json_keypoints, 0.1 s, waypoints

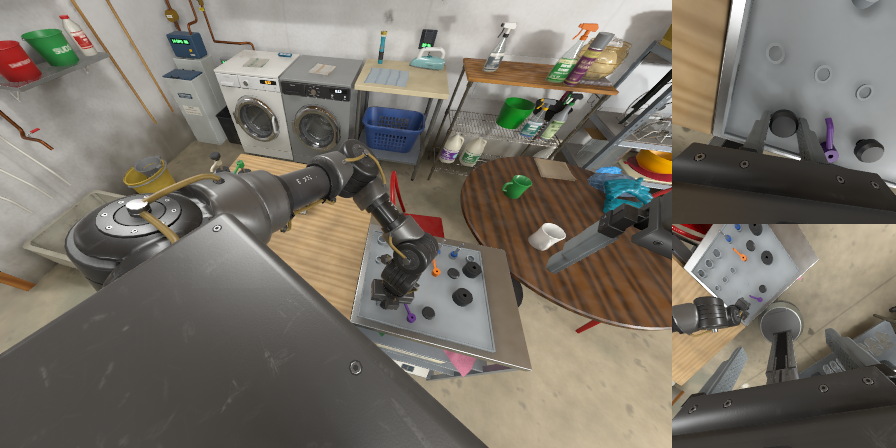R 367 -123 1359, 0 0 -100, 0 -100 0, 110. L 380 84 878, 0 0 -100, 58 -81 0, 36. Base. Head 42 53. Camera 106 49 1591, 45 40 -80, 66 -75 0
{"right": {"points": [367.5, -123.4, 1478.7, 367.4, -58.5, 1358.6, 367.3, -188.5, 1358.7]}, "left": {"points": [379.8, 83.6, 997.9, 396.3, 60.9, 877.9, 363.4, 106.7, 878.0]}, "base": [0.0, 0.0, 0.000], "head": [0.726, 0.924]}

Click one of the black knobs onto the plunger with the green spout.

{"right": {"points": [367.9, -123.2, 1478.6, 367.9, -58.3, 1358.6, 367.7, -188.3, 1358.6]}, "left": {"points": [379.7, 83.7, 1017.9, 393.6, 64.7, 897.9, 366.2, 102.9, 897.9]}, "base": [0.0, 0.0, 0.001], "head": [0.718, 0.924]}
